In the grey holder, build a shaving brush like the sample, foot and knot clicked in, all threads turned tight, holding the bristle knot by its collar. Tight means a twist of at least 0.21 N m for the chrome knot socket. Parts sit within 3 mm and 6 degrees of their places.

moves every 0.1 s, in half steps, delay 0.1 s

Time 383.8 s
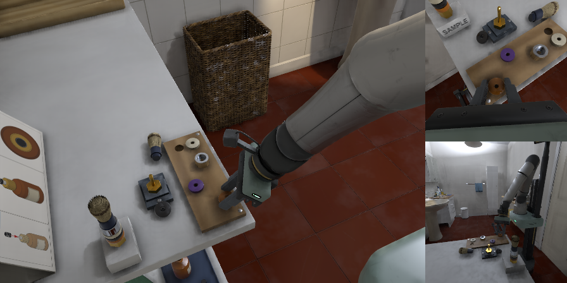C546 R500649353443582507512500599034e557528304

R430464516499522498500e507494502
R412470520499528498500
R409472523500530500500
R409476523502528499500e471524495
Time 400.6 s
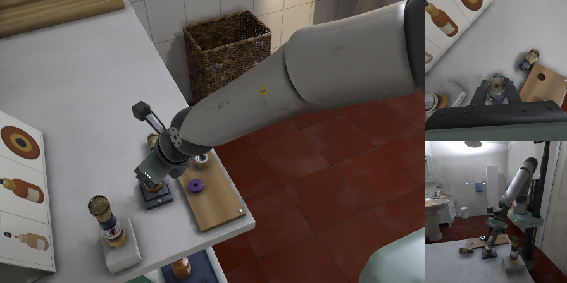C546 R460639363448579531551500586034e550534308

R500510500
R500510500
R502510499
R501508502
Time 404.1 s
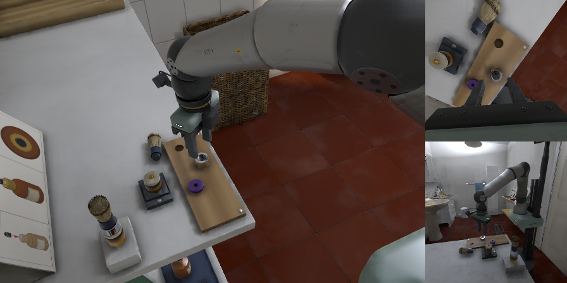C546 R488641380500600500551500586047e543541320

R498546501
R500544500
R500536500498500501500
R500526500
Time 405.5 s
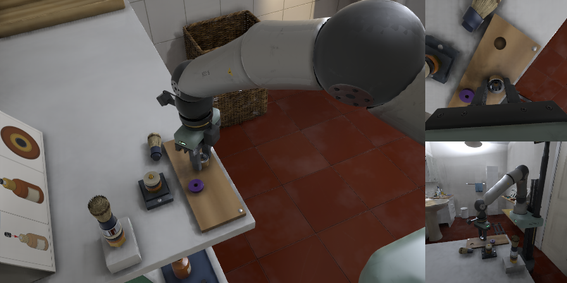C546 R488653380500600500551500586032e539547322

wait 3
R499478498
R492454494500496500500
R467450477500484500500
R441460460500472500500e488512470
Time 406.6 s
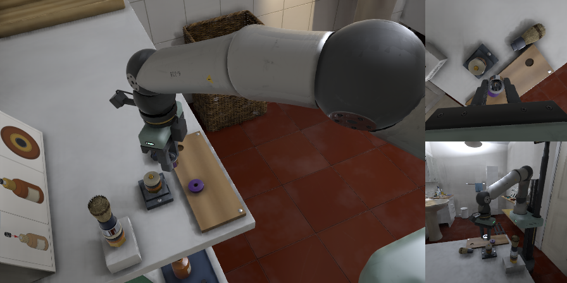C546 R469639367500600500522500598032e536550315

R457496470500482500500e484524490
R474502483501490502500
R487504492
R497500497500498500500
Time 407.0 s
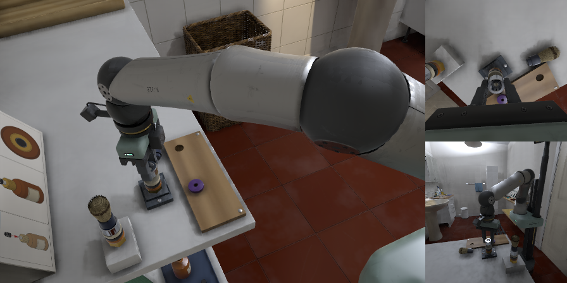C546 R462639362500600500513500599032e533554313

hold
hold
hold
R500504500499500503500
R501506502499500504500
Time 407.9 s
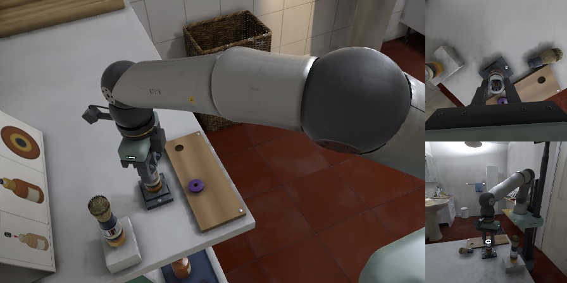C546 R462641362497600500512501599032e534553313

R500504500
hold
hold
R500504500500520500500
R500504500500544500500
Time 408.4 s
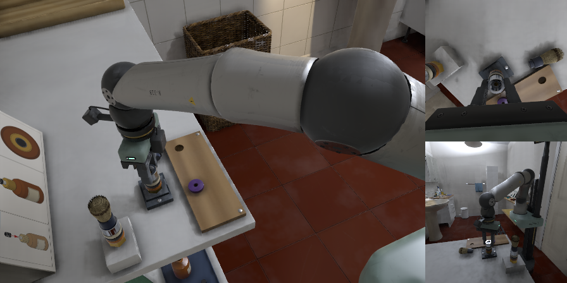C546 R462641362497600500518501598032e533554313

R500504500500570500500
R500504500500592500500
R500504500500602500500
R500504500500606500500
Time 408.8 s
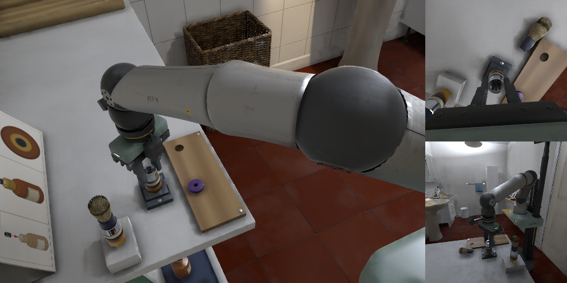C546 R462641362498600501574501568032e532557308

R500504500500604500500
R500504500499604498500
R500504500499604498500
R500504500500604500500
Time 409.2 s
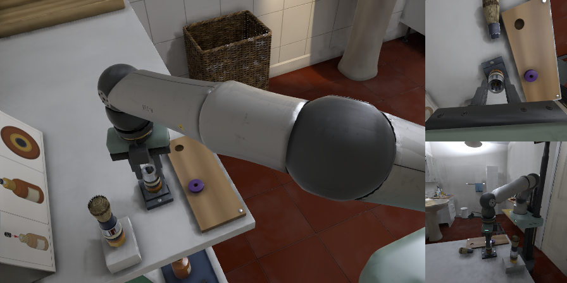C546 R462641362500600502600500494032e529562304

R500504500500604500500
R500504500499604498500
R500504500500604500500
R500504500500604500500
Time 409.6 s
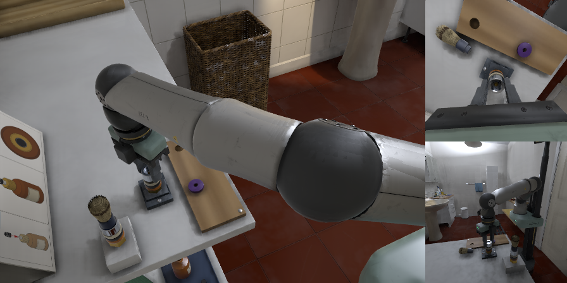C546 R462641362501600502573500432032e528566303

R500504500499606498500
R500504500499604498500
R500504500500604500500
R500504500500600500500
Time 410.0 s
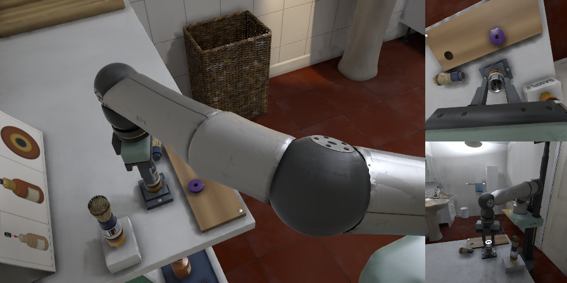C546 R462641362502600500502500400032e526570301

R500504500500580500500
R500504500500556500500
R500504500500530500500
hold
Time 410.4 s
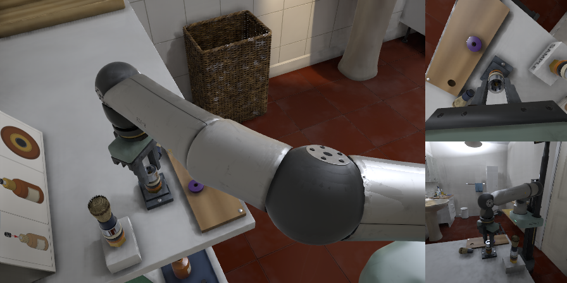C546 R462641362502600499450500413032e525573300

hold
R500500500
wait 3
R500500500500500500510
R500500500500500500509
hold
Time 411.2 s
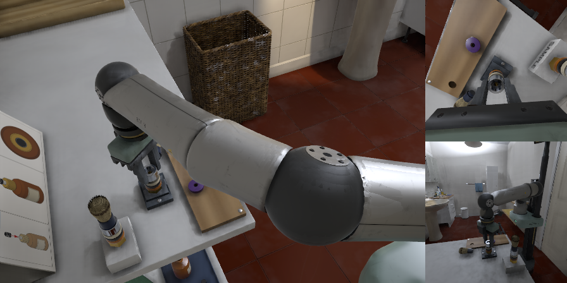C546 R462641362502600499450500414034e525573300

hold
R500500500500498500500
R500500500501484502500
R500500500501462504500
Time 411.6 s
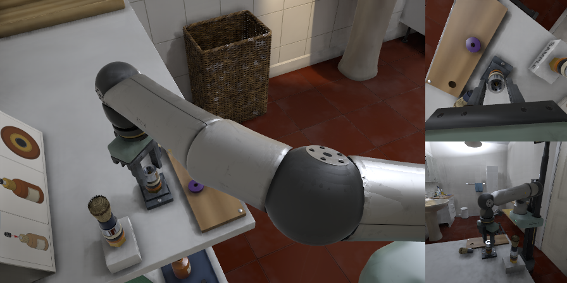C546 R462641362502600499452500412041e525573300

R500500500501434504500
R498500501501408502500
R500500500500396500500
R500500500500394500500
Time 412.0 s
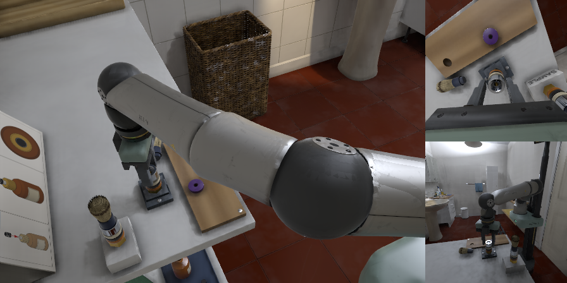C546 R462641362500600500507500400041e526570300

R500500500500394500500
R500500500500394500500
R500500500500392500500
R500498500500392500500
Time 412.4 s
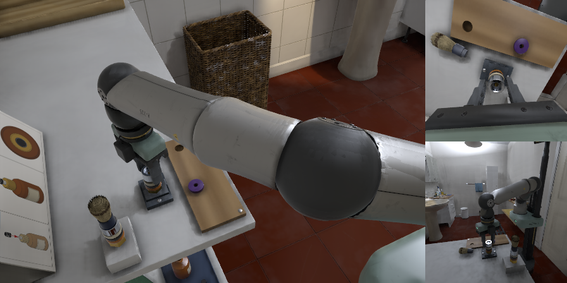C546 R462641362500600500578500437041e528566303

R500500500500394500500
R500500500501394502500
R500500500501394502500
R500498500500394500500
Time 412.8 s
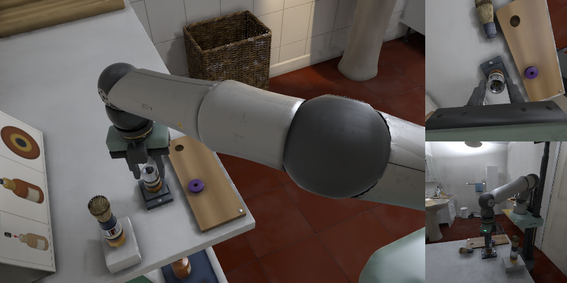C546 R462641362500600500599500515041e529561306

R500500500500394500500
R500500500500392500500
R500500500500394500500
R500500500500394500500
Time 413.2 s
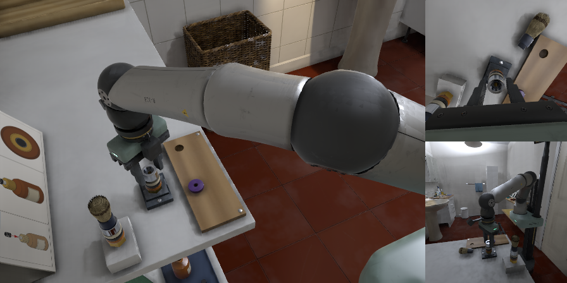C546 R462641362500600500555500583041e531557310

R500500500500392500500
R500500500500394500500e504492511
R500500500498394501500e501498504
R500500500500394500500e500500500
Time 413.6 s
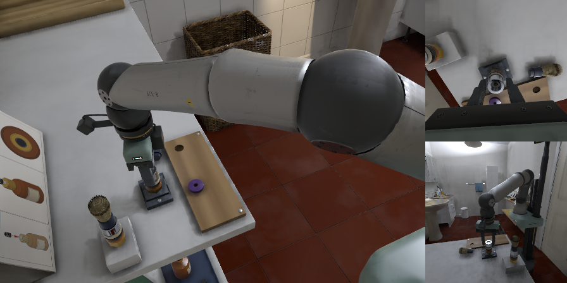C546 R462641362500600500476500597041e533555314

R501500502500394500500e500500500
R500500500500392500500e500500500
R500500500500392500500e499502498
R500500500500394500500e501498502
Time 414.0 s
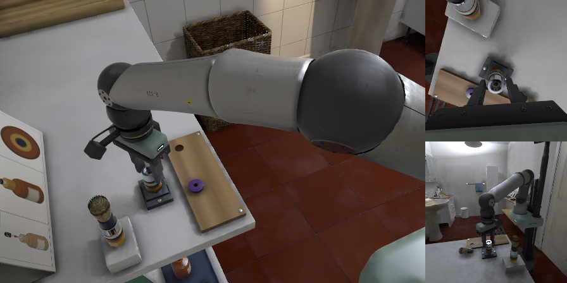C546 R462641362500600500412500548041e533554314

R500500500500394500500e501500502
R500500500500394500500
R499500498500412500500
R500498500500438500460
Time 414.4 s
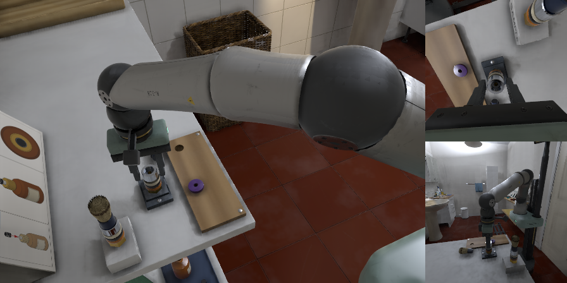C546 R462641362500600500404500470041e533554315

R500500500500466500500
hold
hold
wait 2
R500502500500522500500
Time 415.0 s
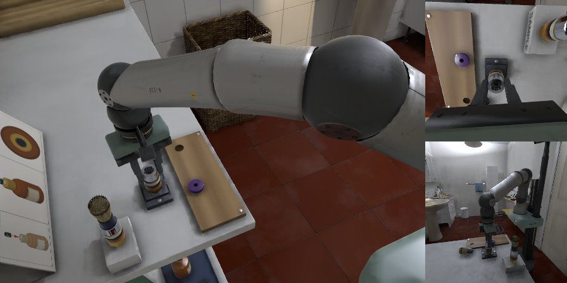C546 R462641362500600500413500450032e534553317

R500502500500546500500e493510485
R500502500500572500500
R500502500500596500500
R500502500500606500500
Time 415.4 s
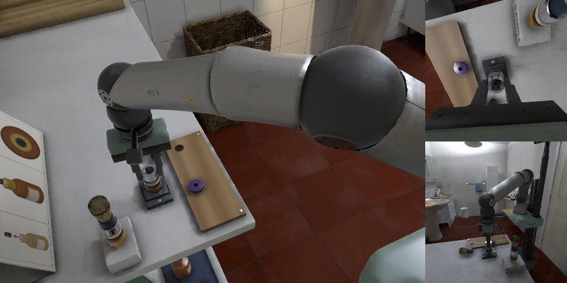C546 R462641362500600500402500482032e533554314

R500502500500608500500
R500502500500608500500
R500502500500606500500
R500502500500606500500
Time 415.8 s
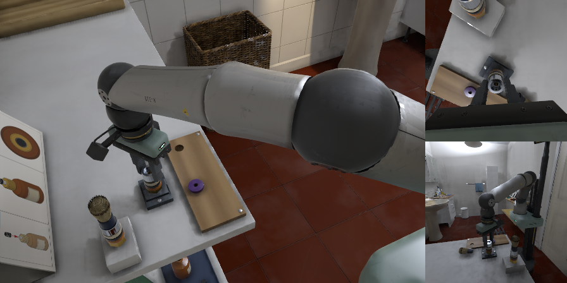C546 R462641362500600500426500568032e531559309

R498502501500608500500
R498502501500608500500e489524478
R498502501500606500500
R500502500500606500500
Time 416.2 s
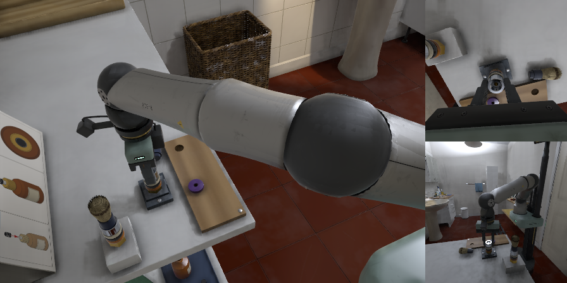C546 R462641362500600500490500599032e529562306

R500504500500608500500
R500504500500608500500
R498504501500608500500
R498504501500606500500
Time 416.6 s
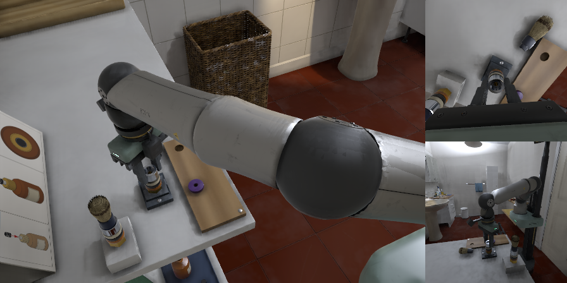C546 R462641362500600499574500567032e527567302

R498504501500606500500
R500504500502608499500
R500504500500608500500e492526488
R500504500500606500500
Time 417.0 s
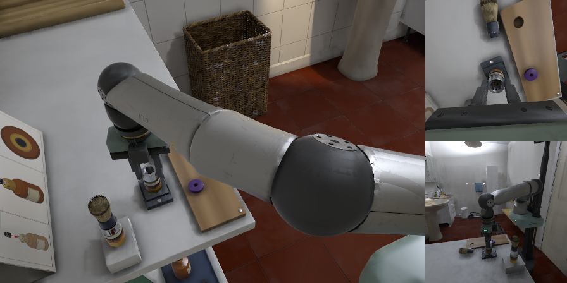C546 R462641362500600500600500502032e526570300

R501504502500606500500
R501504502500608500500
R501504502499608498500
R500504500499608498500
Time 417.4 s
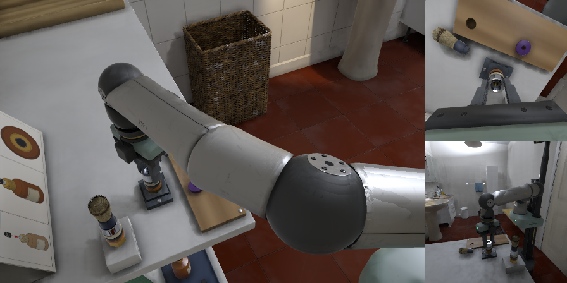C546 R462641362500600500569500427032e525574298

R500504500500606500500
R500504500500606500500
R500504500499604498500e495520497
R500504500500582500500
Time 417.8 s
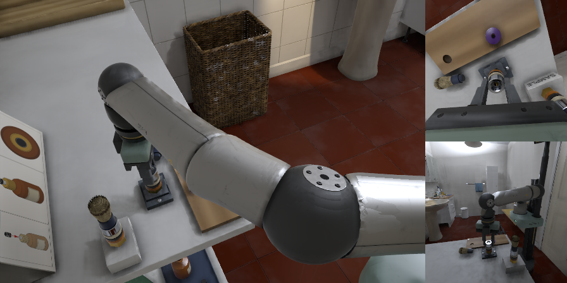C546 R462641362500600500483500401032e524579297

R500504500500556500500
R500504500500530500500
hold
hold
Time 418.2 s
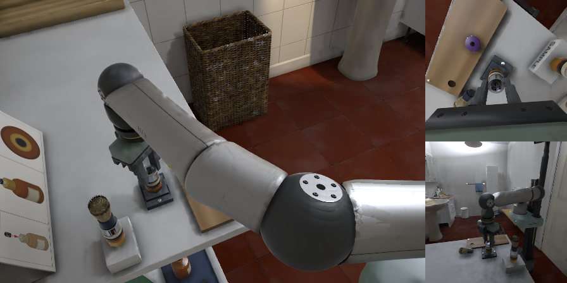C546 R462641362500600500450500414032e524580297

R500504500499498498510
R500504500500498500509
hold
R502498499500500500500
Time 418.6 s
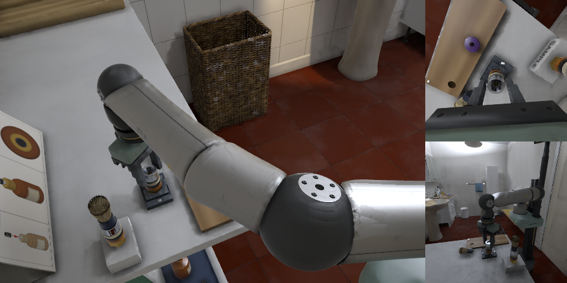C546 R462642362500600500449500414041e524580297

R501500502499498498500
R500500500500480500500
R500500500500456500500
R500498500500426500500
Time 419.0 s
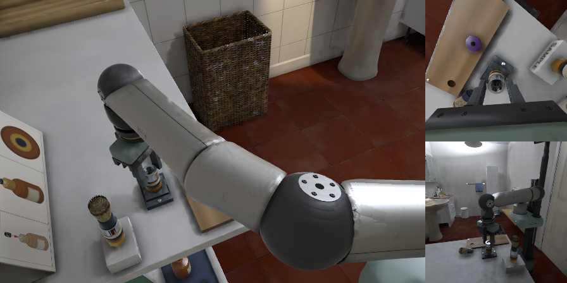C546 R462642362500600500455500411041e524580297

R501498502500404500500e501490504
R500498500500396500500
R499500498500394500500
R500500500500392500500
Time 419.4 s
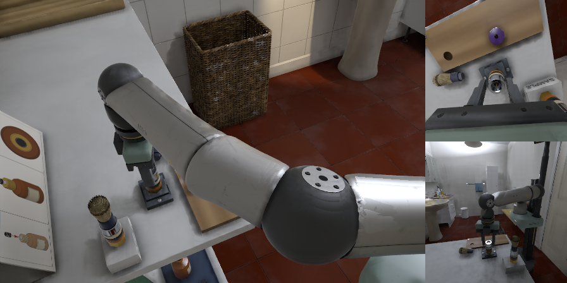C546 R462641362500600500521500402041e525577297

R500500500500392500500
R500500500500394500500
R500500500500394500500e504488505
R500500500500394500500
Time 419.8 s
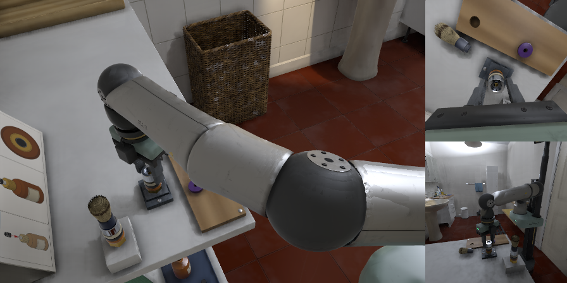C546 R462641362500600500591500458041e526572299

R500500500500392500500
R500498500500392500500
R500500500501394502500
R500500500498394501500
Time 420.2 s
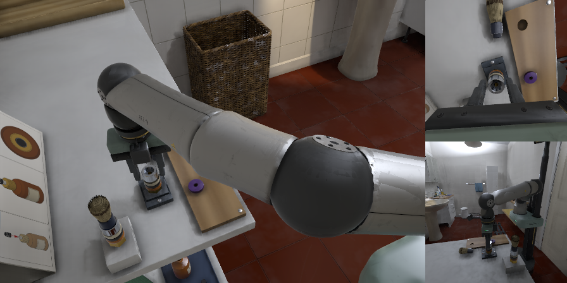C546 R462641362500600500596500530041e527569301

R501500502500394500500
R500500500500394500500e505486509
R499500498500392500500
R500500500500392500500
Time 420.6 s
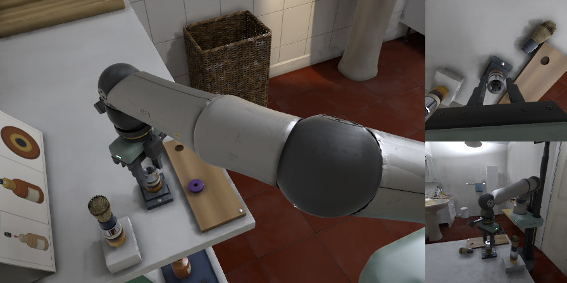C546 R462642362500600500543500590041e528565304

R501498502500394500500
R500500500500394500500
R499500498498394501500
R500500500498394501500
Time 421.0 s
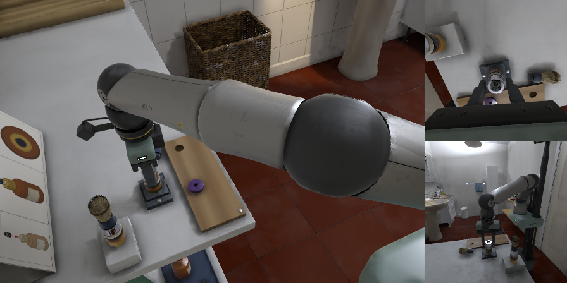C546 R462642362500600500462500593041e530561307

R500498500501392502500
R500500500501392502500e506486513
R500500500500394500500
R500502500500394500500
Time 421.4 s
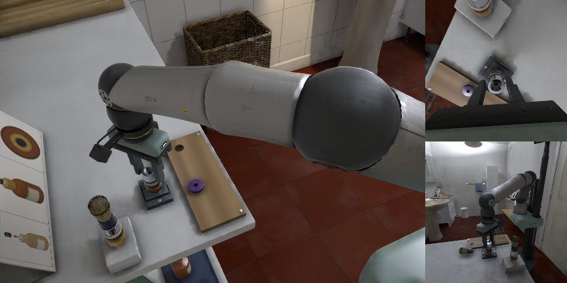C546 R462642362500600500403500525041e532556312

R501498502500398500500
R500498500500418500500
R500500500500444500460
R500500500500472500500
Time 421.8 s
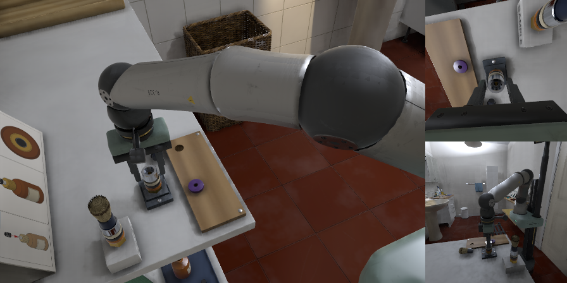C546 R462641362500600500407500462041e533554315

R500500500500492500500
hold
hold
hold
R500500500500522500500
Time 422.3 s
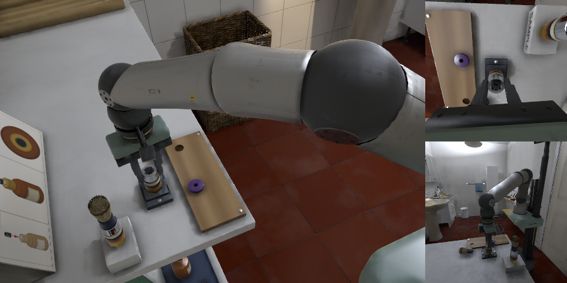C546 R462642362500600500413500450032e534553316

R500502500500546500500
R500502500500572500500
R500502500500596500500
R500502500499606498500
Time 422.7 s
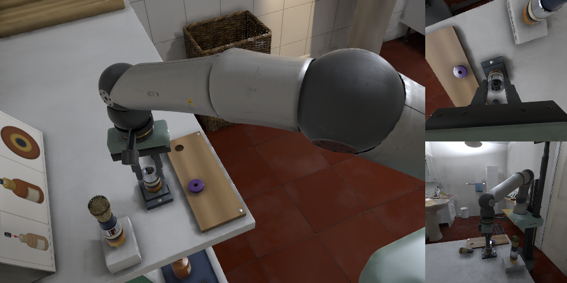C546 R462642362500600500400500492032e533554314

R500502500499606498500
R500502500500606500500
R500502500500606500500
R500502500499606498500e488526476
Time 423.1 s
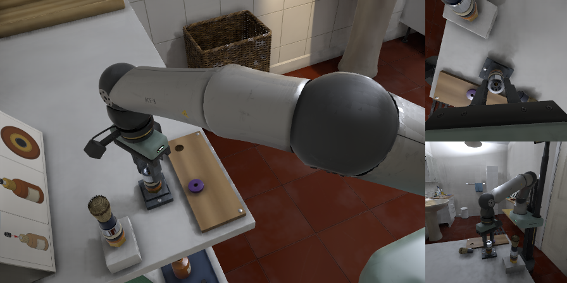C546 R462642362500600500434500575032e531559309

R500502500499608498500
R498502501500608500500
R498502501500606500500
R498502501500606500500
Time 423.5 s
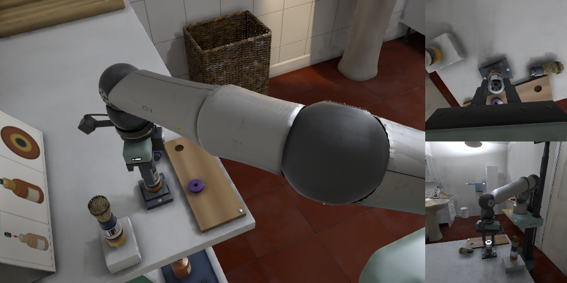C546 R462642362500600500500500600032e529563305

R498502501500606500500
R498502501500608500500
R498502501500608500500
R498502501500606500500
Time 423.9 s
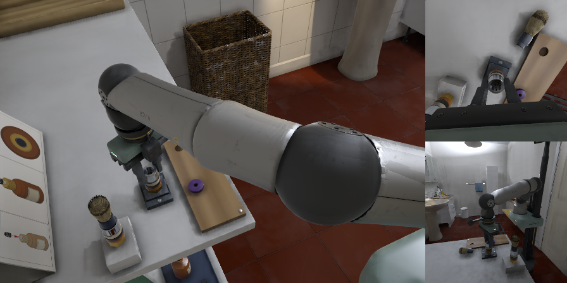C546 R462642362500600500574500567032e528567302

R498502501500606500500
R501502502500608500500
R501502502500606500500e493524490
R501502502500606500500
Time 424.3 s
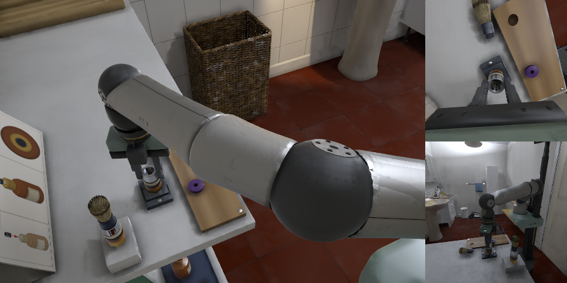C546 R462642362500600500600500491032e526570300

R500502500500608500500
R501502502500608500500
R501502502500606500500
R501502502500606500500
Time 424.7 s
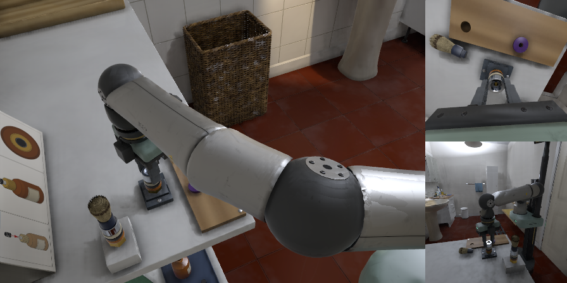C546 R462642362500600500561500421032e525575298

R500502500500608500500
R500502500500608500500
R500502500500604500500e494522495
R500502500500582500500
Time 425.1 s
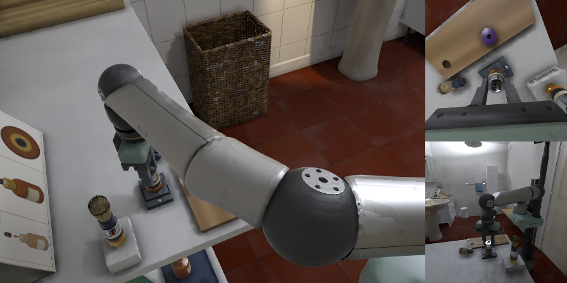C546 R462642362500600500483500401032e524578297

R500502500500556500500
R500502500500528500500
R500502500500508500500
hold
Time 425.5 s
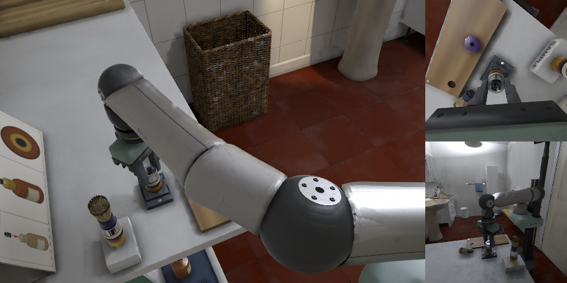C546 R462642362500600500450500414032e524580296

hold
R500502500500500500510
R500502500500500500509
hold
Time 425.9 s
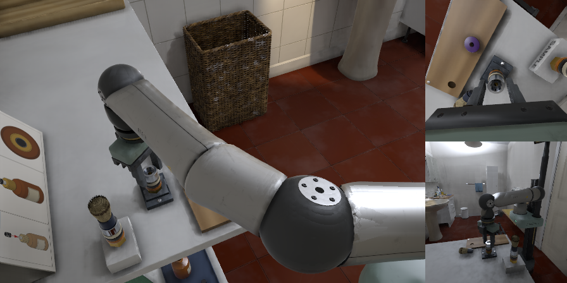C546 R462642362500600500449500414041e524581296

hold
R500500500500488500500
R500500500500468500500
R500498500500442500500
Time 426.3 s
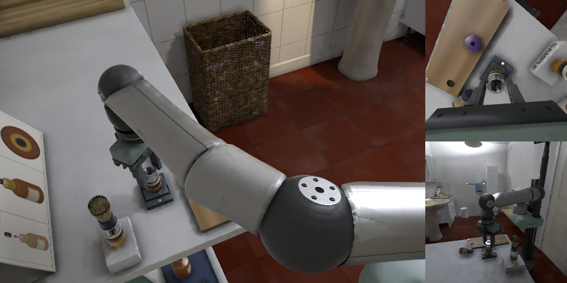C546 R462642362500600500456500410041e524580296

R500498500500416500500
R500500500500398500500
R500500500500394500500
R500500500500394500500e501490504
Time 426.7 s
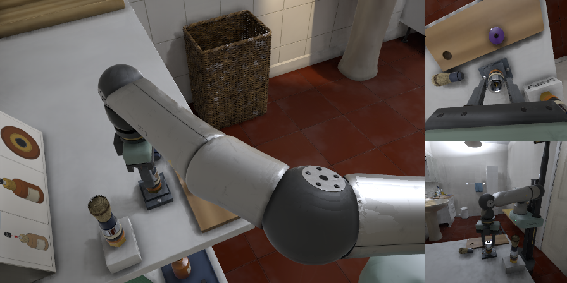C546 R462642362500600500521500402041e525577297

R500500500500392500500
R500500500500394500500
R500498500500394500500
R500500500500394500500
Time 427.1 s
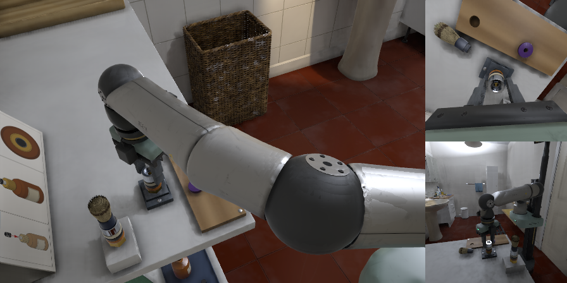C546 R462642362500600500586500449041e525574299

R500500500500392500500
R500500500500392500500
R500498500501394502500e504486505
R500500500501394502500
